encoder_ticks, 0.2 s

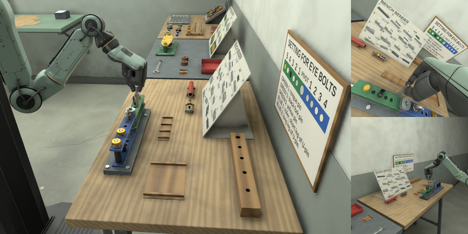R joints -24 -3 140 -18 -102 20, 461 123 182, 1 0 -100, 100 -9 1, 0, tips 20 46 148, 22 66 150, 8 54 76, -13 52 68. Torso joints 740. Base. Camera 726 -834 626, -11 86 -50, 99 12 -1
1771,2017,3638,1842,883,2278,0,20,46,148,22,66,150,8,54,76,-13,52,68,740,0,0,2048

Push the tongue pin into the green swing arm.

1734,1998,3651,1826,874,2304,0,21,59,144,24,54,146,8,54,76,-13,52,68,740,0,0,2048
